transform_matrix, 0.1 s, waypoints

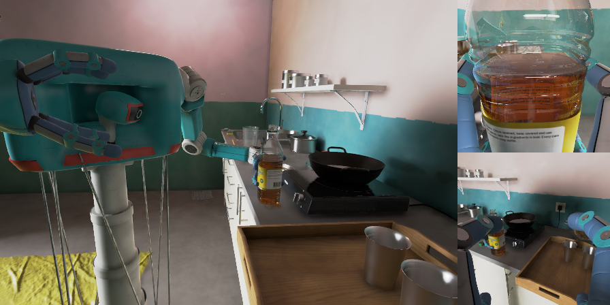R 454 -46 359, 6 100 0, 71 -4 -70, 118, tips 0 -49 122, 53 0 123, 0 83 118, -83 0 118. L 272 473 112, 86 -51 -1, -36 -62 70, 110, tips 0 60 123, 66 0 124, 0 -64 123, -61 0 123. Camera 809 -103 367, -78 58 -24, 59 81 2
right matrix: 0.702 0.709 0.062 0.454 -0.045 -0.043 0.998 -0.046 0.711 -0.703 0.002 0.359; gripper: 0.118; thumb: 0.000 -0.049 0.122; index: 0.053 0.000 0.123; middle: 0.000 0.083 0.118; ring: -0.083 0.000 0.118
left matrix: 0.355 -0.360 0.863 0.272 0.599 -0.621 -0.506 0.473 0.717 0.697 -0.005 0.112; gripper: 0.110; thumb: 0.000 0.060 0.123; index: 0.066 0.000 0.124; middle: 0.000 -0.064 0.123; ring: -0.061 0.000 0.123

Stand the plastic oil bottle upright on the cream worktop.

right matrix: 0.702 0.710 0.062 0.453 -0.048 -0.040 0.998 -0.046 0.711 -0.704 0.006 0.360; gripper: 0.119; ring: -0.083 0.000 0.119
left matrix: 0.356 -0.359 0.863 0.267 0.597 -0.623 -0.506 0.477 0.719 0.695 -0.008 0.127; gripper: 0.126; thumb: 0.000 0.077 0.121; index: 0.081 0.000 0.119; middle: 0.000 -0.079 0.120; ring: -0.078 0.000 0.120
